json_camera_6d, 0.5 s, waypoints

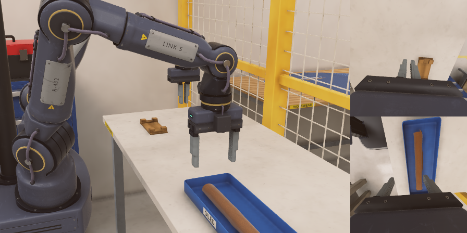R 87 94 917, 0 95 30, 94 -10 32, 80. L 31 -61 1516, 0 95 30, -95 10 -31, 9. Base. Camera 531, 0 -95 -30
{"right": {"position": [0.087, 0.094, 0.917], "rotation": [-0.337, -0.287, 0.897, 0.942, -0.104, 0.320], "gripper": 0.080}, "left": {"position": [0.031, -0.061, 1.516], "rotation": [0.326, 0.282, -0.902, -0.945, 0.096, -0.311], "gripper": 0.009}, "base": [0.000, 0.000, 0.000]}

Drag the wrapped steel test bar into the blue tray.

{"right": {"position": [0.086, 0.091, 0.915], "rotation": [-0.336, -0.285, 0.898, 0.942, -0.101, 0.320], "gripper": 0.080}, "left": {"position": [0.031, -0.061, 1.516], "rotation": [0.326, 0.281, -0.903, -0.945, 0.096, -0.311], "gripper": 0.010}, "base": [0.000, 0.000, 0.000]}
